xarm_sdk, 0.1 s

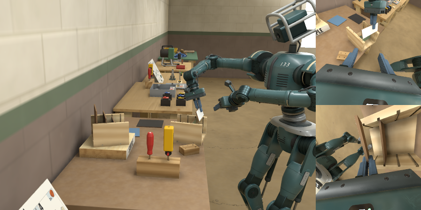R 421 -251 173, -20 30 -93, 75 -57 -35, 5. L 437 7 256, 0 -85 -53, -100 1 0, 60. Base. Camera 1294 1364 680, -34 -90 -25, -94 35 1
right.set_servo_cartesian([421.0, -250.5, 173.4, -159.6, -6.4, 50.4])
right.set_gripper_position(39)
left.set_servo_cartesian([437.0, 6.6, 256.1, -179.7, -57.9, -90.6])
left.set_gripper_position(462)
base.move(0.0, 0.0, 0.0)

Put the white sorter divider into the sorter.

right.set_servo_cartesian([420.6, -249.6, 164.4, -159.8, -6.6, 50.4])
right.set_gripper_position(0)
left.set_servo_cartesian([436.9, 6.5, 256.1, -179.6, -57.9, -90.7])
